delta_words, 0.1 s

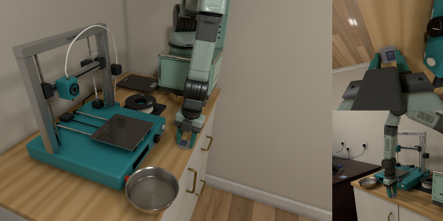R 83 542 672, -8 100 3, -92 -9 39, 42. Camera 558, 1 52 85, 100 -2 0

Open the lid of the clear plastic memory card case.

R right 2 down 3 tipright 1 close 4
